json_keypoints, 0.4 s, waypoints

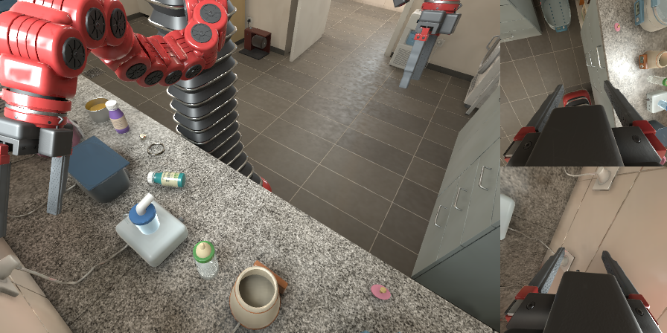R 348 -777 374, 19 -61 -77, 36 -68 63, 74. L 679 -66 396, 14 -18 -97, -13 -98 17, 80. Camera 705 -738 703, -38 53 -76, 79 61 3
{"right": {"points": [325.1, -704.0, 465.7, 331.3, -745.3, 343.8, 365.6, -809.3, 403.4]}, "left": {"points": [662.7, -43.6, 512.4, 672.8, -114.3, 403.8, 685.6, -16.7, 387.3]}}

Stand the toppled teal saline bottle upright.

{"right": {"points": [215.1, -670.1, 374.2, 211.5, -689.0, 246.8, 252.5, -761.1, 291.0]}, "left": {"points": [662.7, -43.4, 512.0, 672.9, -114.1, 403.4, 685.7, -16.6, 386.9]}}
